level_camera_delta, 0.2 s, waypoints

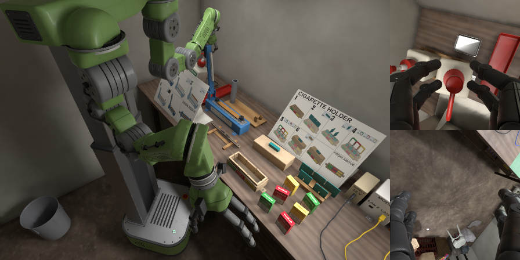R 62 538 216, 30 90 -30, 85 -40 -35, 126, tips 18 -74 147, 18 74 147, -18 74 147, -18 -74 147. L 76 599 1370, -4 91 41, 74 30 -60, 42, tips 18 29 146, 18 -29 146, -18 -29 146, -18 28 146. Base. Camera 898, -1 69 72, 100 1 0

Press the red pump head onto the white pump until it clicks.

R500500500m500500500r500500500 L500500500500500500487t500494500i500504500m500505500r500496500 B500500500
